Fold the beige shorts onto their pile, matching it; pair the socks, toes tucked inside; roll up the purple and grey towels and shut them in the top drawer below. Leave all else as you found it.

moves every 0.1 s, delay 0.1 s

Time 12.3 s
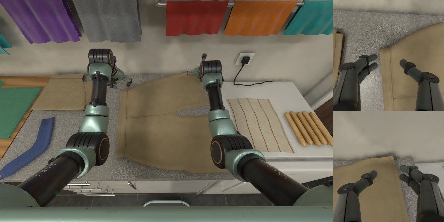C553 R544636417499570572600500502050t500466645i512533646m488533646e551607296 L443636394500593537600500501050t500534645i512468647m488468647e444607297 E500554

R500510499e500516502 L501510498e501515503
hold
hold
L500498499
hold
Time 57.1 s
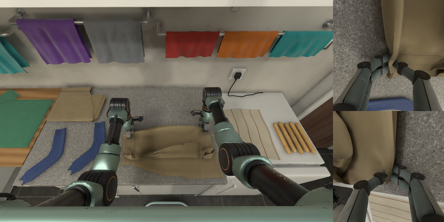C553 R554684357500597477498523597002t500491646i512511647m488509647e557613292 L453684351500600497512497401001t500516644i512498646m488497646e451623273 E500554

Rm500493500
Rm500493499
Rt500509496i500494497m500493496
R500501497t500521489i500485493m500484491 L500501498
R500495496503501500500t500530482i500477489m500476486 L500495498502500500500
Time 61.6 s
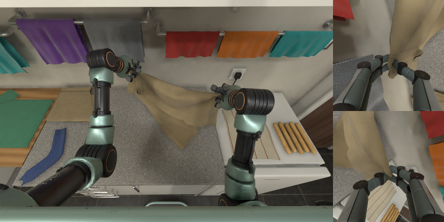C553 R557616359497571571541437565000t500494644i512507646m488506647e555628258 L466616398528571565471571435001t500515644i512498646m488497646e450613290 E500554

hold
hold
hold
hold
hold
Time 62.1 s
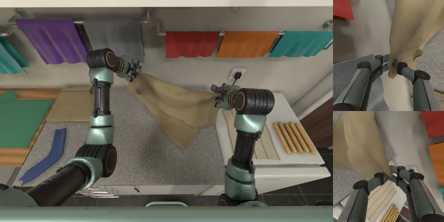C553 R557616359497571571541437565000t500494644i512507646m488506647e555628259 L466616398528571565471571435001t500515644i512498646m488497646e450613290 E500554

hold
hold
hold
hold
hold
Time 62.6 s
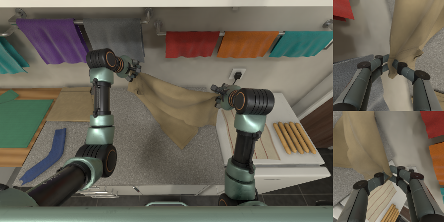C553 R557616359497571571541437565000t500494644i512507646m488506647e555628258 L466616398528571565471571435001t500515644i512498646m488497646e450613290 E500554

hold
hold
hold
hold
hold
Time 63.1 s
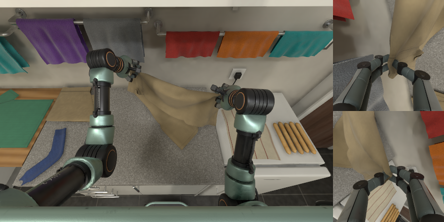C553 R557616359497571571541437565000t500494644i512507646m488506647e555628258 L466616398528571565471571435001t500515644i512498646m488497646e450613290 E500554

hold
hold
hold
hold
hold
hold
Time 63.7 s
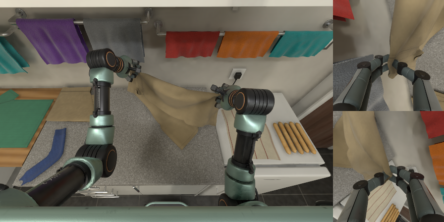C553 R557616359497571571541437565000t500494644i512507646m488506647e555628258 L466616398528571565471571435001t500515644i512498646m488497646e450613290 E500554

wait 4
R504492501501500498500 L502492498500500499500
R508485503502499497500 L505485498500499497500
R513478507503499496500 L509477499501498496500
R517474509504499495500 L512474498501498495500
R519473511504499494500 L513472498501498495500
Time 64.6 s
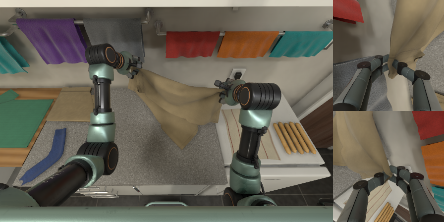C553 R562609362500568573537432563000t500494644i512507646m488506647e562627265 L469609398531569566477572435001t500515644i512498646m488497646e452611292 E500554

R520473512505498493500 L512472498500497494500
R520476514505498492500 L513476499500497493500
R521478517505498491500 L514478499501497492500
R522484520503498491500 L514485498500497493500
R522489523501497491500 L514489498499496493500
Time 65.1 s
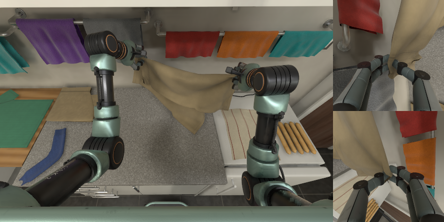C553 R572597372506562578524423559000t500494644i512507646m488506647e577622275 L477597398535564568489575435001t500515644i512498646m488497646e457608295 E500554

R522492525500497491500 L515492498499496493500
R520494525500498491500 L514494499499496493500
R515496520500499492500 L510496499499497494500
R509497514500499494500 L506497498499498495500
R504497506
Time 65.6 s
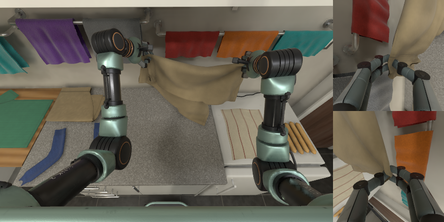C553 R581595383512561578511421560000t500494644i512507646m488506647e582616282 L483595398538562569501574433001t500515644i512498646m488497646e461607294 E500554

hold
R499498498500500500500 L499498498
hold
hold
hold
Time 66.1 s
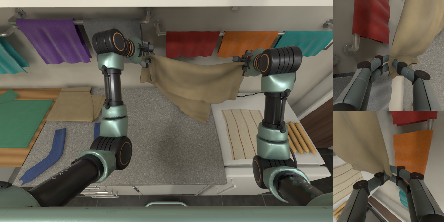C553 R582595384512561578510421561000t500494644i512507646m488506647e582616283 L483595398538562569502574433001t500515644i512498646m488497646e462607294 E500554

hold
hold
hold
hold
hold
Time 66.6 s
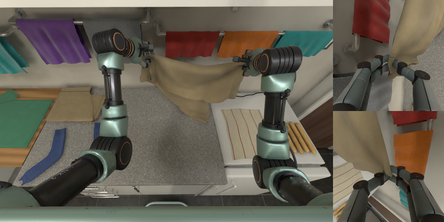C553 R582595384512561578510421561000t500494644i512507646m488506647e582616283 L483595398538562569502574433001t500515644i512498646m488497646e462607294 E500554

hold
hold
hold
hold
hold
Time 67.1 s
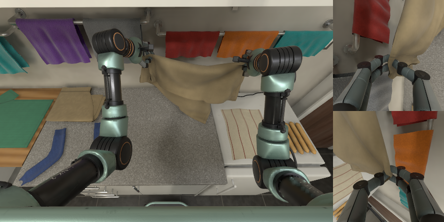C553 R582595384512561578510421561000t500494644i512507646m488506647e582616283 L483595398538562569502574433001t500515644i512498646m488497646e462607294 E500554

hold
hold
hold
hold
hold
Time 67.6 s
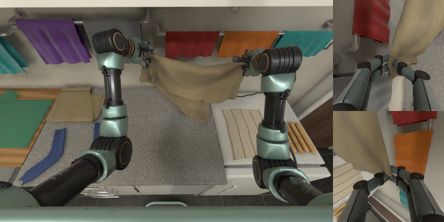C553 R582595384512561578510421561000t500494644i512507646m488506647e582616283 L483595398538562569502574433001t500515644i512498646m488497646e462607294 E500554

hold
hold
hold
hold
hold
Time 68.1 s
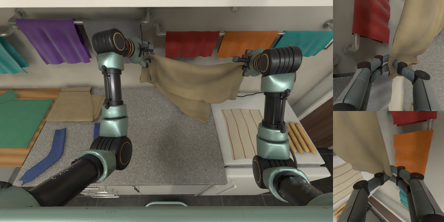C553 R582595384512561578510421561000t500494644i512507646m488506647e582616283 L483595398538562569502574433001t500515644i512498646m488497646e462607294 E500554

hold
hold
hold
hold
hold
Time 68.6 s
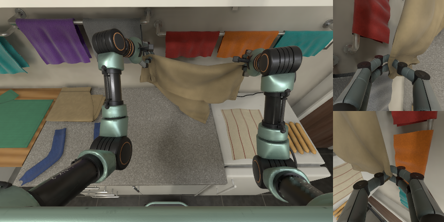C553 R582595384512561578510421561000t500494644i512507646m488506647e582616283 L483595398538562569502574433001t500515644i512498646m488497646e462607294 E500554

hold
hold
hold
hold
hold
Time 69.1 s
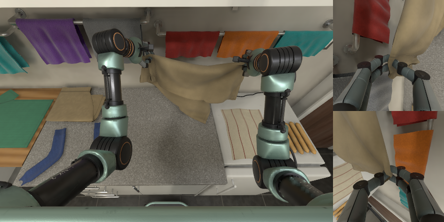C553 R582595384512561578510421561000t500494644i512507646m488506647e582616283 L483595398538562569502574433001t500515644i512498646m488497646e462607294 E500554

hold
hold
hold
hold
hold
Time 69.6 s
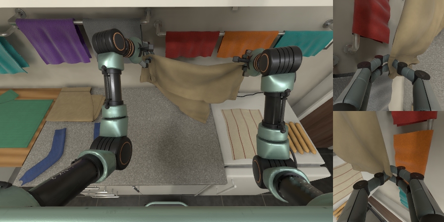C553 R582595384512561578510421561000t500494644i512507646m488506647e582616283 L483595398538562569502574433001t500515644i512498646m488497646e462607294 E500554

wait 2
R500494499502500500500 L499495498502500499500
R501490500504500499500 L498490499504500498500
R502485501506500499500 L497485499506500498500
R502483501507500498500 L497483499507499498500
R503481502508500498500 L497482500508499497500
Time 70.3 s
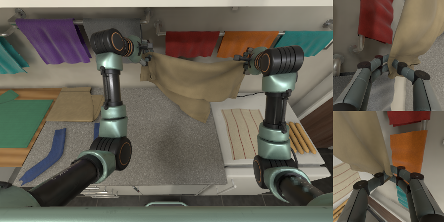C553 R583591385513557581509418556000t500494644i512507646m488506647e583616283 L483591398539557572503578437001t500515644i512498647m488497646e462608293 E500554

R503482502508500499500 L497483500508499497500
R502485501507500499500 L497485499506500498500
R501489500505500499500 L497489499504500499500
L497493499503500499500
R500497499
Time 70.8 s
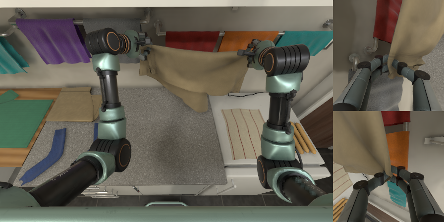C553 R584584387514547587508412546000t500494644i512507646m488506647e585615283 L482584399540547579507584446001t500515644i512498647m488497646e461608293 E500554

hold
R500498498
hold
hold
hold
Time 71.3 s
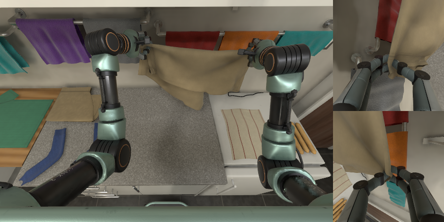C553 R584584387514547587508412546000t500494644i512507646m488506647e585615283 L482584399540547579507584446001t500515644i512498647m488497646e461609293 E500554

hold
hold
hold
hold
hold
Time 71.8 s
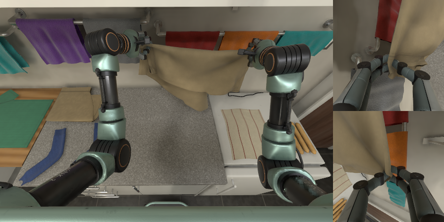C553 R584584387514547587508412546000t500494644i512507646m488506647e585615283 L482584399540547579507584446001t500515644i512497647m488497646e461609293 E500554

hold
hold
hold
hold
hold
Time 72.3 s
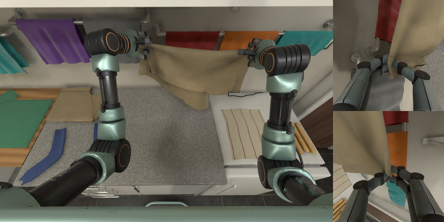C553 R584584387514547587508412546000t500494644i512507646m488506647e585615283 L482584399540547579507584446001t500515644i512497647m488497646e461609293 E500554

hold
hold
hold
hold
hold
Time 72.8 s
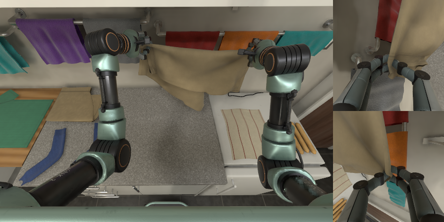C553 R584584387514547587508412546000t500494644i512507646m488506647e585615283 L482584399540547579507584446001t500515644i512497647m488497646e461609293 E500554

hold
hold
hold
hold
hold
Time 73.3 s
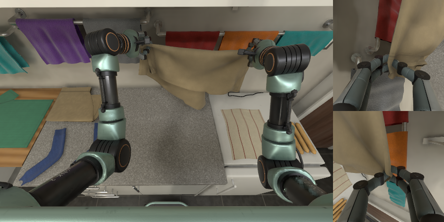C553 R584584387514547587508412546000t500494644i512507646m488506647e585615283 L482584399540547579507584446001t500515644i512497647m488497646e461609293 E500554

hold
hold
hold
hold
hold
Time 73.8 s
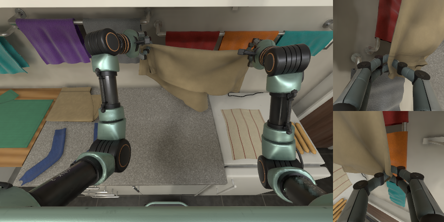C553 R584584387514547587508412546000t500494644i512507646m488506647e585615283 L482584399540547579507584446001t500515644i512497647m488497646e461609293 E500554

hold
hold
hold
hold
hold
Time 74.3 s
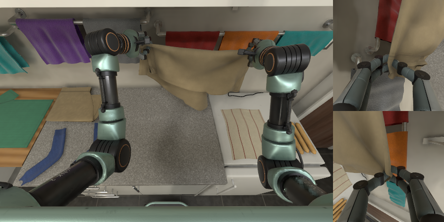C553 R584584387514547587508412546000t500494644i512507646m488506647e585615283 L482584399540547579507584446001t500515644i512497647m488497646e461609293 E500554

hold
hold
hold
hold
hold
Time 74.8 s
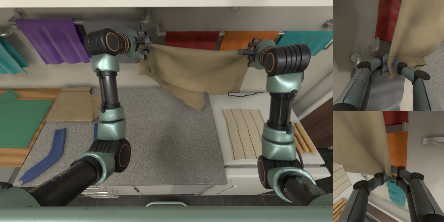C553 R584584387514547587508412546000t500494644i512507646m488506647e585615283 L482584399540547579507584446001t500515644i512497647m488497646e461609293 E500554

hold
hold
hold
hold
hold
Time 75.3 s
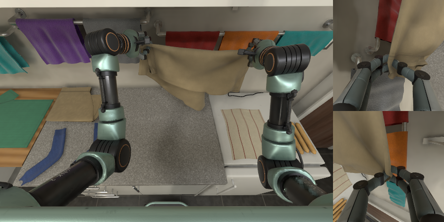C553 R584584387514547587508412546000t500494644i512507646m488506647e585615283 L482584399540547579507584446001t500515644i512497647m488497646e461609293 E500554

hold
hold
hold
hold
hold
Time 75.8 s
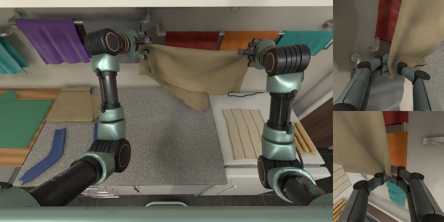C553 R584584387514547587508412546000t500494644i512507646m488506647e585615283 L482584399540547579507584446001t500515644i512497647m488497646e461609293 E500554

hold
hold
hold
hold
hold
hold
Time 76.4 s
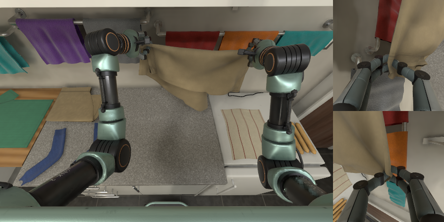C553 R584584387514547587508412546000t500494644i512507646m488506647e585615283 L482584399540547579507584446001t500515644i512497647m488497646e461609293 E500554

hold
hold
hold
R496505495499501501500 L496504499499500501500
R491511492498501502500 L494511499498501502500
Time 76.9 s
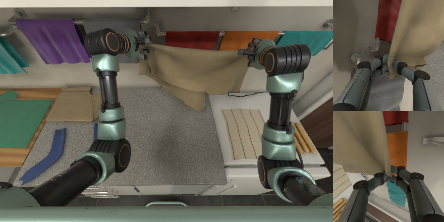C553 R584584387514547587508412546000t500494644i512507646m488506647e585616282 L482584399540547579507584446001t500515644i512497647m488497646e461609293 E500554

R486518488497501504500 L490519499498502503500
R483522486497501504500 L487523500498502504500
R481525484496501505500 L486525500497502505500
R481525483496501505500 L487525500497502505500
R483524483495501505500 L488525499497502505500
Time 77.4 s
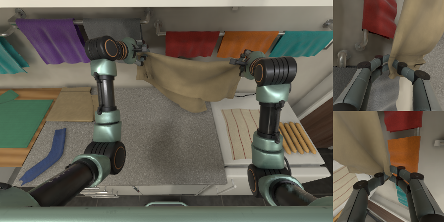C553 R576595381512553584515415551000t500494644i512507646m488506647e575622275 L477595400539553575500582442001t500515644i512498647m488497646e455611291 E500554

R484524483495501505500 L488525499497502505500
R483525483495501506500 L488524499497502505500
R483525483496501506500 L488524499497503505500
R484524483496501506500 L488524499497503505500
R485523482495502505500 L489523499497502505500
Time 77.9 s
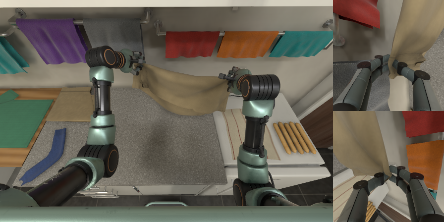C553 R568609372507561579524422558000t500494644i512507646m488506647e565627265 L471609400537561570490578438001t500515644i512498647m488497646e449614289 E500554

R485524481495502506500 L489524499497502506500
R485524480495501506500 L489524499497503506500
R486524480495501506500 L489523499496503506500
R486524479495501506500 L489523498497502505500
R487524478495500506500 L488523495497501504500
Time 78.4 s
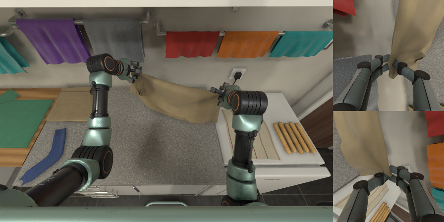C553 R560622363503568573533430564000t500494644i512507646m488506647e554629254 L465622400533569565479572434001t500515644i512498647m488497646e446614289 E500554

R488522478495498506500 L489523491498501503500
R489522477495498506500 L490522486498501503500
R490522476496498506500 L490521482498500504500
R490522475496498506500 L490521478498500504500
R491521476496498506500 L491520475498501503500
